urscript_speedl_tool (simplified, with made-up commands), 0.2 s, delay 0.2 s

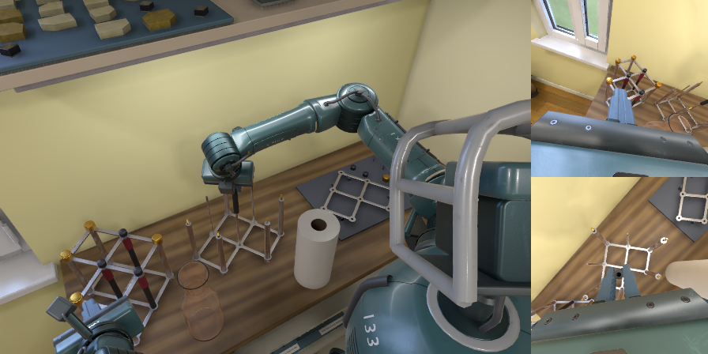R -85 652 654, 4 90 43, 100 0 -9, 14. L -300 589 304, -54 49 68, 78 -1 63, 0. Base. Camera 906, -1 69 73, 100 1 0

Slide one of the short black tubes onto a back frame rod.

right: speedl(in_tool([-0.075, 0.000, 0.158, 0.00, 0.00, 0.00]), a=5)
right: rq_move(238)
left: speedl(in_tool([0.000, 0.000, 0.000, 0.00, 0.00, 0.00]), a=5)
left: rq_move(255)
set_base([0.000, 0.000, 0.00])
